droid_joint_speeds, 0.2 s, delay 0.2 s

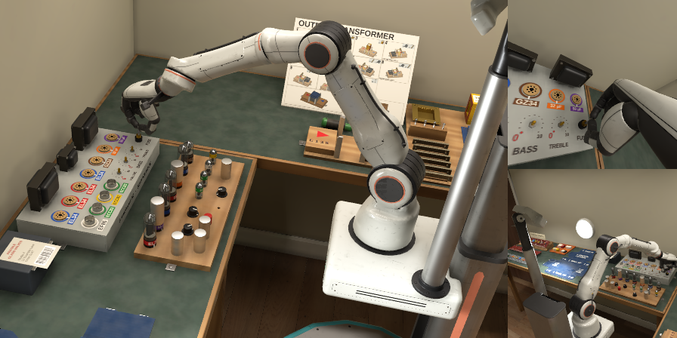R joints 15 33 88 -45 24 38, 781 -226 91, 5 -12 -99, 87 -47 11, 0, tips 24 54 154, 26 78 157, 9 63 93, -14 59 83, -31 58 76. Torso joints 516. Base. Camera 232 1339 1152, 10 -81 -58, -98 -19 9

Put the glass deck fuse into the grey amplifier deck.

[0.00, 0.00, 0.00, 0.00, 0.00, 0.00, 1.00, 0.000, 0.000, 0.000, 0.000, 0.000, 0.000, 0.000, 0.000, 0.000, 0.000, 0.000, 0.000, 0.000, 0.000, 0.000, 0.000, 0.000, 0.000, 0.00]
